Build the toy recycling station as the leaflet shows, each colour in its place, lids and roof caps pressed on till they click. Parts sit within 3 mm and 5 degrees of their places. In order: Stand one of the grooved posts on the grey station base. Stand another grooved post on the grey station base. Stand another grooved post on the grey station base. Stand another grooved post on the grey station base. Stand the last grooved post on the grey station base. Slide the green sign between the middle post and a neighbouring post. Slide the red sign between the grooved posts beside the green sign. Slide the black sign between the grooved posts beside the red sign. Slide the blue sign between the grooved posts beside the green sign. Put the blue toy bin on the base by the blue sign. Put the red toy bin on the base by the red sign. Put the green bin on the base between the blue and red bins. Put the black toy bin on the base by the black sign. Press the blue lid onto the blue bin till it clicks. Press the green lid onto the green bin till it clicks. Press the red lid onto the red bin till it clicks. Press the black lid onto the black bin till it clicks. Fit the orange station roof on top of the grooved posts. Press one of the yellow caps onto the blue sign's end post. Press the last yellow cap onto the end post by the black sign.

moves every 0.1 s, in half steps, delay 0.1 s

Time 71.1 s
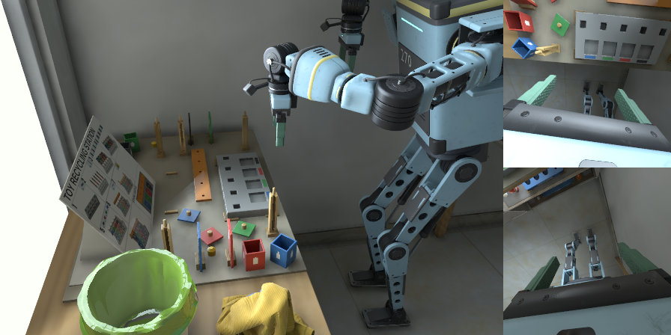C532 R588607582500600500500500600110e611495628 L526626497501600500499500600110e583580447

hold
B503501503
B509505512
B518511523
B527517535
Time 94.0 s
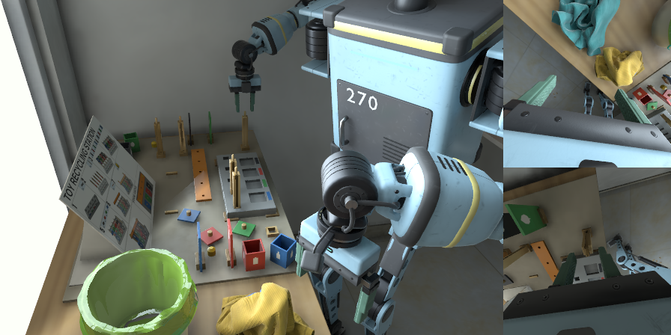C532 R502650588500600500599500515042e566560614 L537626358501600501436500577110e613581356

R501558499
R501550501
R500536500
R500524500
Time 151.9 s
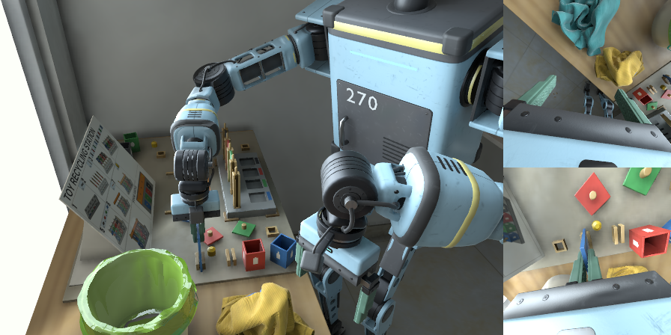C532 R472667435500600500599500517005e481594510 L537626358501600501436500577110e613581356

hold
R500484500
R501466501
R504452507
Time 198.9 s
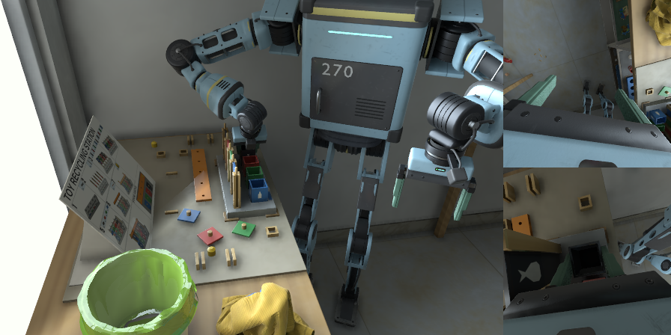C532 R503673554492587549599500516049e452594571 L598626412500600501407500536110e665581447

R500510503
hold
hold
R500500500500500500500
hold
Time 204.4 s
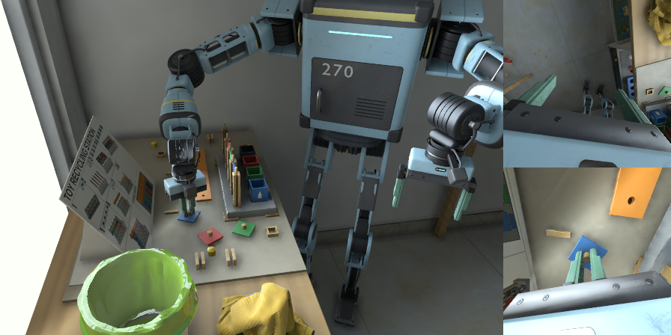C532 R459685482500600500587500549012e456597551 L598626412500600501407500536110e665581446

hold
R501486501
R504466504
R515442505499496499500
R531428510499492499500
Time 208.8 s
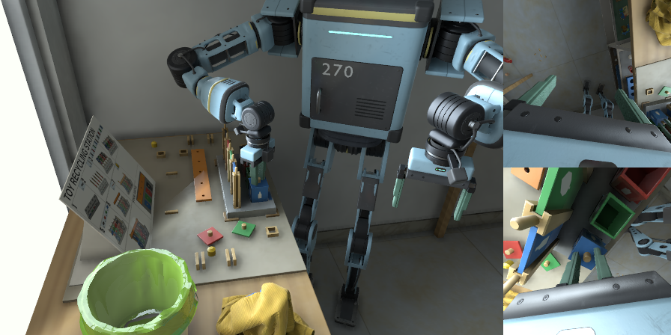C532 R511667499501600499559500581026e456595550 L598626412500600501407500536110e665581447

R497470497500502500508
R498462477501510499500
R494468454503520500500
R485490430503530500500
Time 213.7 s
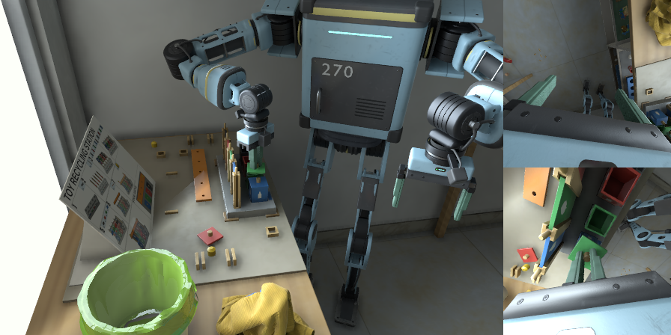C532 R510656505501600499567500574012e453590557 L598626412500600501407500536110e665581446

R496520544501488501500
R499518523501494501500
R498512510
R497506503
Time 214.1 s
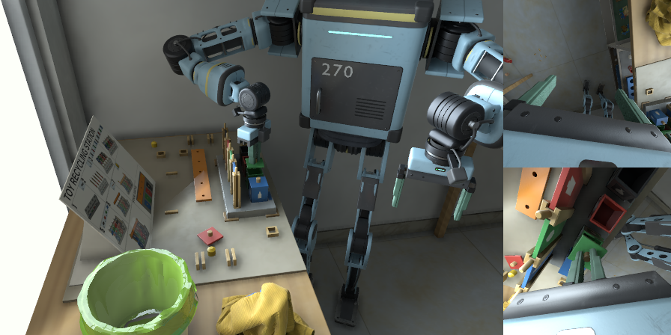C532 R509661516500600500560500580012e451590565 L598626412500600501407500536110e665581446

hold
hold
hold
R500510500500496500500
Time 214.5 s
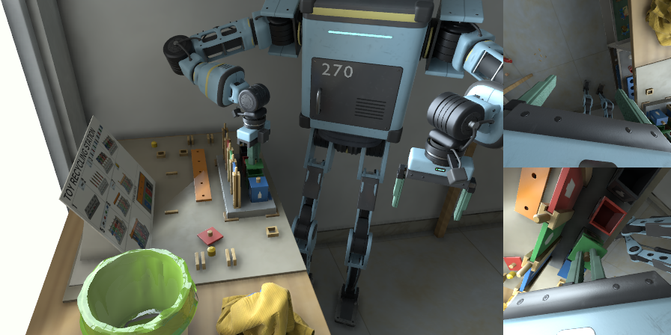C532 R508661517500600500560500580012e451590565 L598626412500600501407500536110e665581446

R499522499500492500500
R499522499
R499518499
R500516500
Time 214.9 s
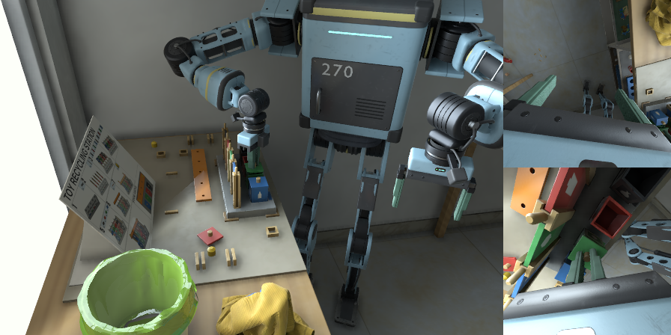C532 R508666516500600500557500582012e452592565 L597626412500600501407500536110e665581446

R500514500
R500514500
R500516500
R500516500
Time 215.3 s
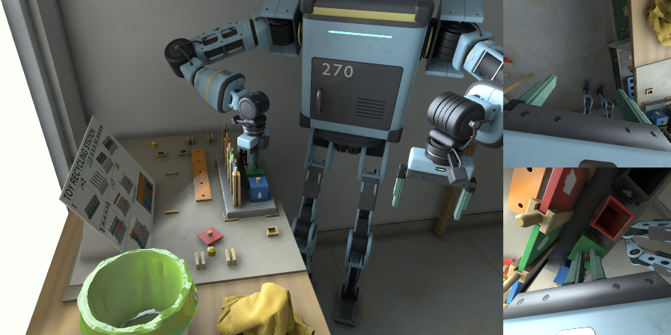C532 R508667517499600500557500582012e452592565 L598626412500600501407500536110e665581447

hold
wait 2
R500510500
R500506500500500500515
R500506500500500500514
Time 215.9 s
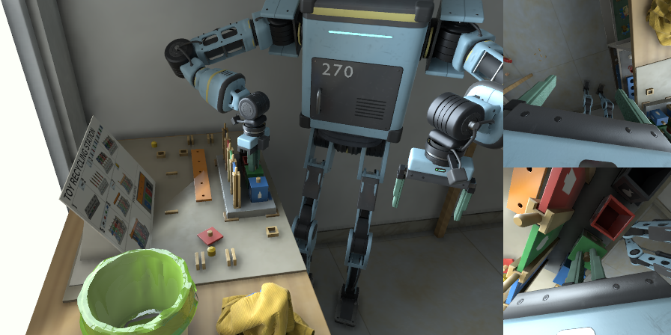C532 R508667516499600500557500582016e452593565 L598627412500600501407500536110e665581446

hold
hold
R500502503
R500488503
R500472497501500499508e496482496
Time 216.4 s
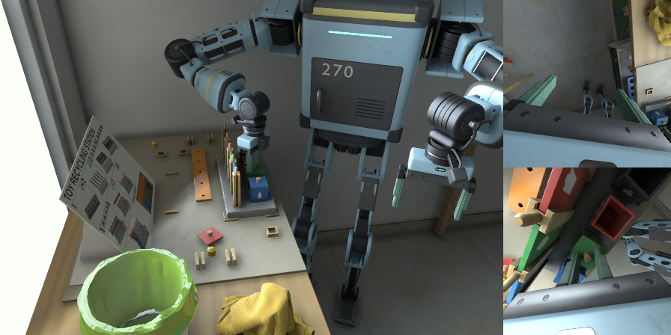C532 R508667516499600500557500582026e452593565 L598626412500600501407500536110e665581446

R503462476501498501500
R502466452503498503500
R502478425505496506500
R500490408505494509500
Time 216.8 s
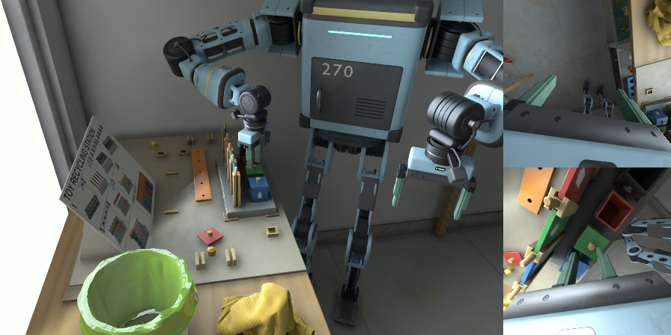C532 R508660509498600501556500583034e453591555 L598626412500600501407500536110e665581447

R496502398505494509500
R488510397507496510500
R474518402505496512500
R459522410506496513500e533498438
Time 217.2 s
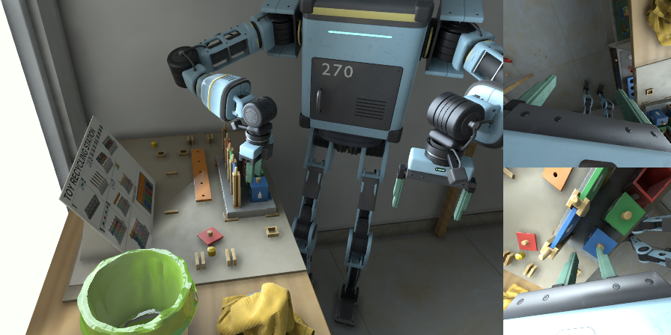C532 R507660490492599506553499585034e459593541 L598626412500600501407500536110e665581447

R440526422506494513500e528496448
R425528430505494514500
R418534439506496516500
R415530445508496515500
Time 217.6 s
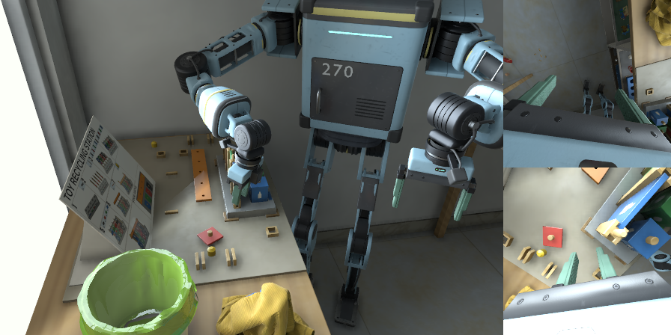C532 R493666470480597512549500587034e467593527 L598627412500600501407500536110e665581446

R424530455506496513500
R435530464505496512500
R459528478502496509500
R478522490
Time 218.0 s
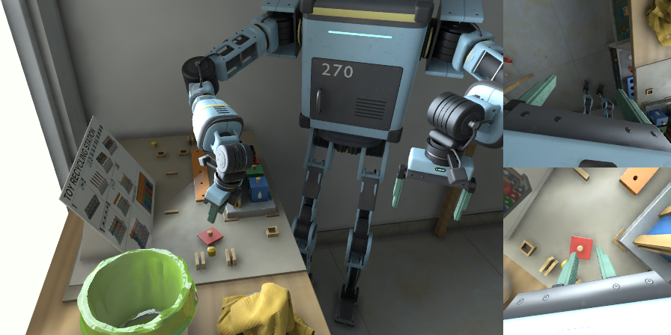C532 R478673461471594516547499588034e472595521 L598626412500600501407500536110e665581446

R492514497
R496506498
hold
hold
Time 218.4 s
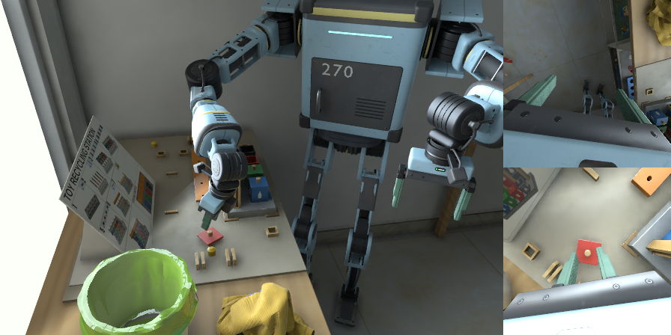C532 R476675460470594516546500589034e473595520 L597626412500600501407500536110e665581446

hold
R496514501501500501500
R493526501
R496536501
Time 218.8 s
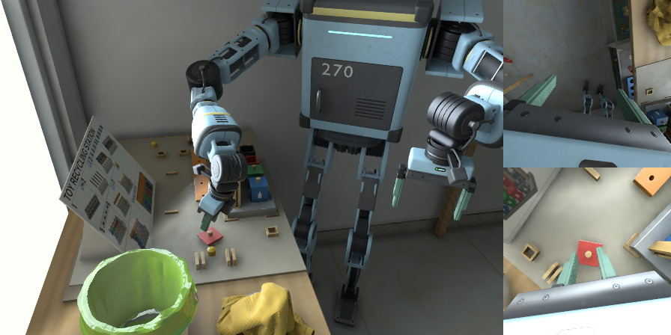C532 R475678460470594516547500589034e474597520 L598626412500600501407500536110e665581446

R499540501
R500536503
R499524501
R500512500
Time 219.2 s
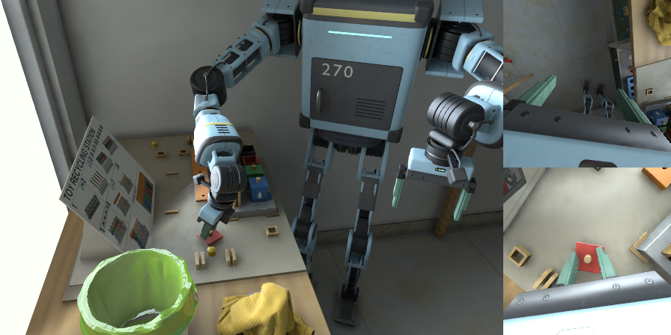C532 R475684460470594516547500589034e476600519 L598626412500600501407500536110e665581446

R500508500500498500466
hold
R501508501500500500500
hold
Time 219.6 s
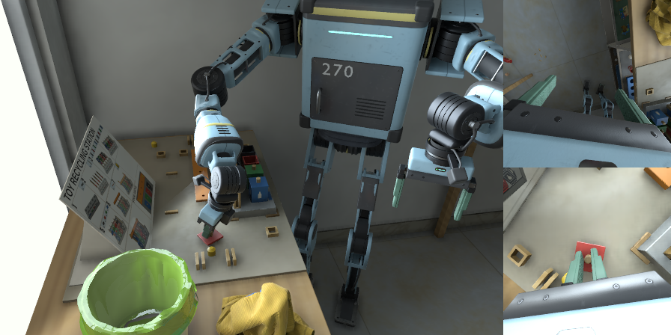C532 R475684460469594516546500589013e477600519 L598626412500600501407500536110e665581447

hold
hold
R501490501
R505470506
R517446509500504500500
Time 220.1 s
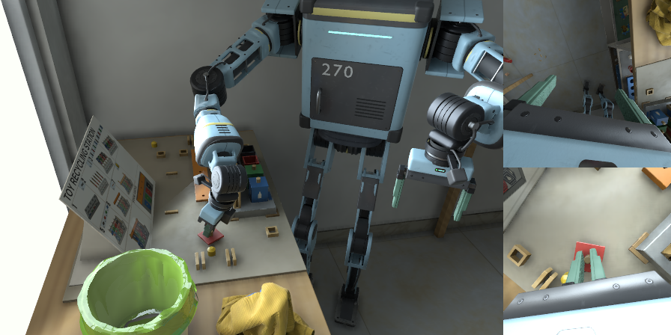C532 R475683460469594516546500589012e476600519 L597627412500600501407500536110e665581446

R533436519500508500500
R551430527500510500500
R564430531499512499500
R568428533499512499500
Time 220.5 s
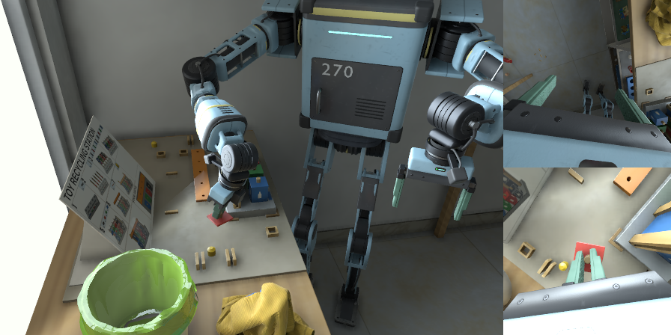C532 R484669465470594516551501586012e471594522 L598626412500600501407500536110e665581446

R569430534500512500500
R569430537500514500500
R569432543500514500500e496476496
R564440553500516500500e493462495
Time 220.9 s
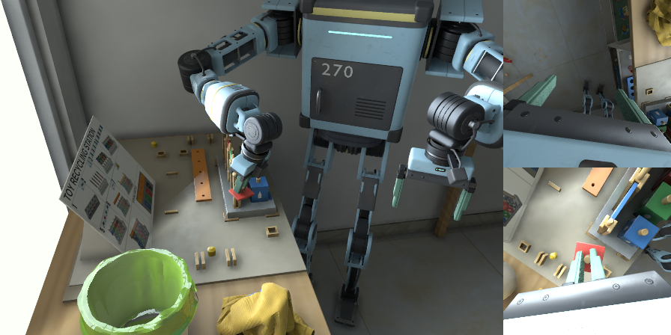C532 R501651474472594518560503580012e468588523 L598626412500600501407500536110e665581446

R558452564501518499500e490454498
R539476578503518497500e481466515
R518496591503518497500e473488536
R504514599503518497500
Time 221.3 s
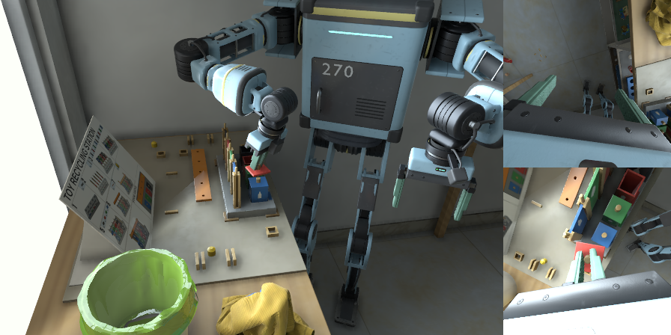C532 R510645491475595521570502571012e464581527 L598626412500600501407500536110e665581447

R495526602501516499500
R491532603503516500500
R489530601503516500500
R488530600504516499500
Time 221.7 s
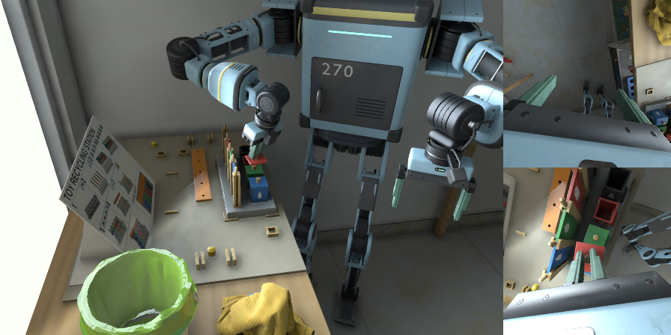C532 R508651513479594525578501562012e456585541 L598626412500600501407500536110e665581447

R488528597503516500500
R490528584503514500500
R492526569501512499500
R495524545501508499500e493502534
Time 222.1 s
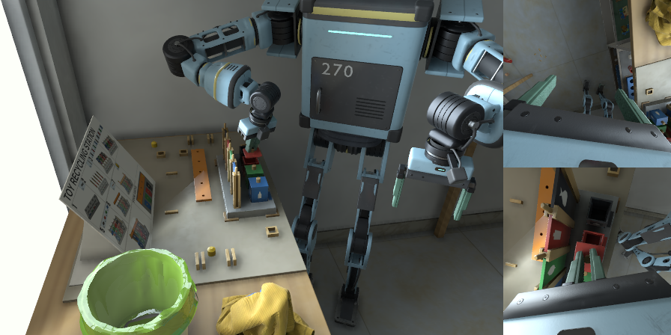C532 R506657530482594529584500554012e453587553 L597626412500600501407500536110e665581447

R497520524
R500512508
hold
hold
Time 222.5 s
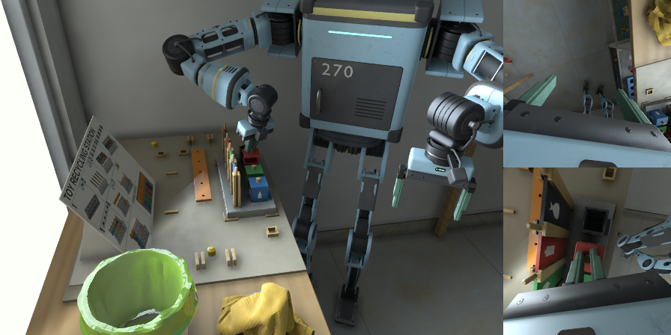C532 R505660535483594529585499552012e452588558 L598626412500600501407500536110e665581447

hold
hold
R497510500500502500500
R497520500500504500500
R497520500
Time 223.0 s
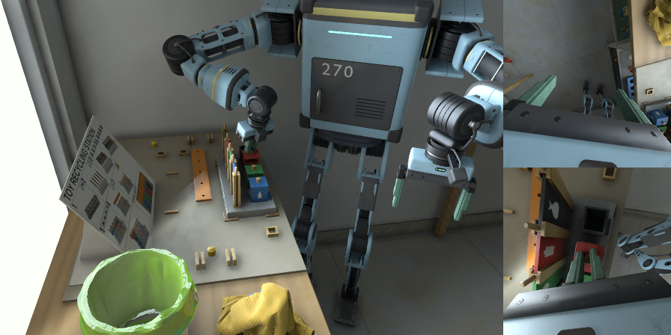C532 R505663535483594530586499551012e452589558 L598626412500600501407500536110e665581447

R499516499
R500514500
R501514501
R500514500
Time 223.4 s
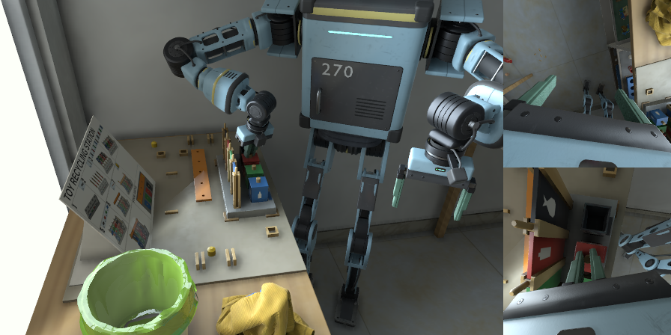C532 R505665535483594529586500551012e452590558 L598626412500600501407500536110e665581447

R500518500
hold
hold
R500508500
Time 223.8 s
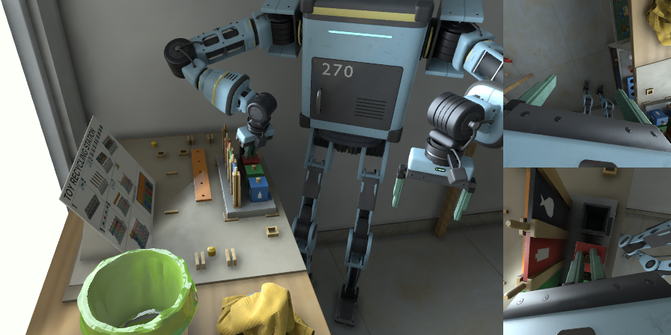C532 R505666536483594530586499551012e453590558 L598626412500600501407500536110e665581447

R500506500497502500514
R500504500
R500504500500500500500
hold
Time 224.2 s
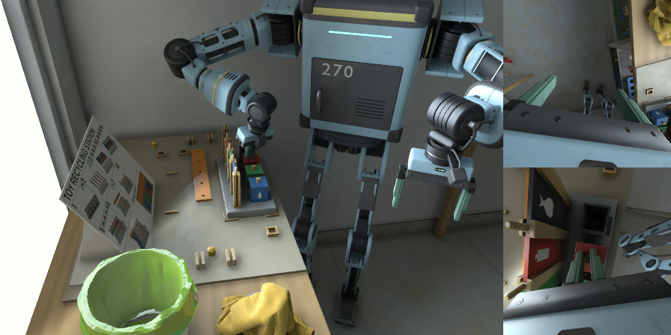C532 R505666536483594530586500551012e452591558 L598626412500600501407500536110e665581447

hold
hold
hold
hold
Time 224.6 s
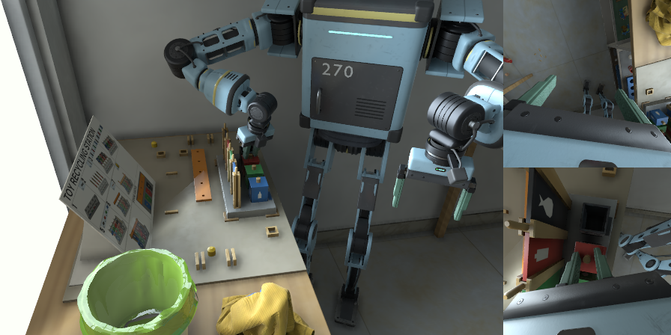C532 R505666536483594530586500551026e453591558 L598626412500600501407500536110e665581447

R497502500
R499488501
R496470501500500500508
R489448499500502497500
R478434496500506494500
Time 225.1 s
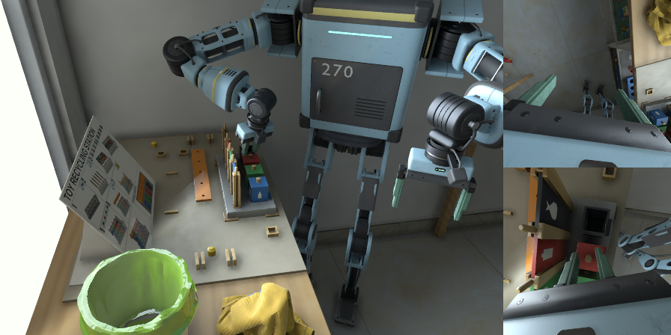C532 R504662536483594530586499550034e452589559 L597626412500600501407500536110e665581446

R458428492500508492500
R438434489498508489500
R418452488489510488500
R407474487483510491500
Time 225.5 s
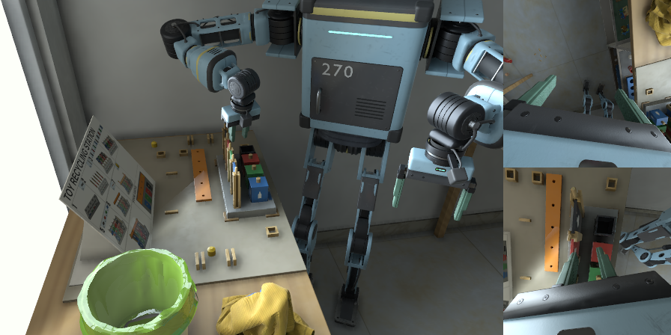C532 R494647534492596528589494545034e449579572 L598626411500600501407500536110e665581447

R403496488479508492500
R401512490476506492500
R403524494476506492500
R404530498478506493500
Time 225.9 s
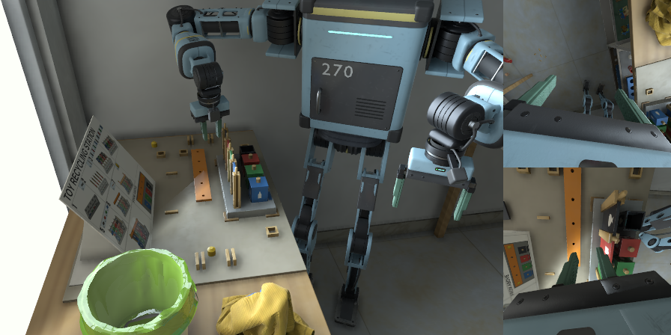C532 R469648531502599510591494540034e451571597 L598626412500600501407500536110e665581447

R405532503479506492500
R405534503478506490500
R405536505476506492500
R405536505476508492500
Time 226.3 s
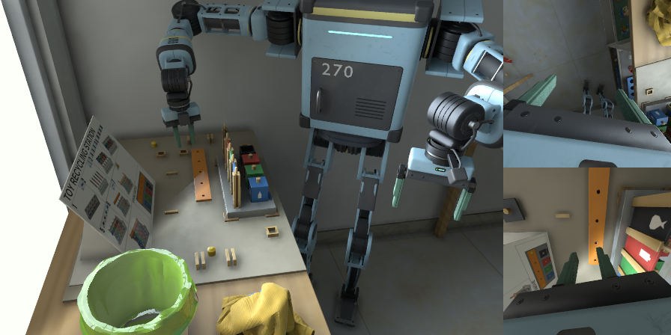C532 R448655532509599494593494537034e454569605 L598626412500600501407500536110e665581447

R406536507475508493500
R409534510473506494500
R409532515471506494500
R411532518471508494500
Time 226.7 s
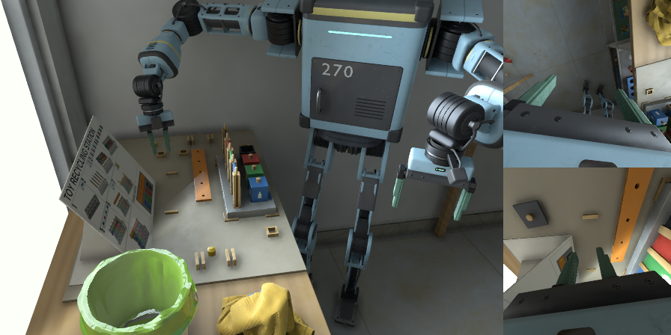C532 R428663534513595473594496532034e454569605 L598626412500600501407500536110e665581447

R420530519472506496500
R428526516475506496500
R434524514475506496500
R436526513476504497500
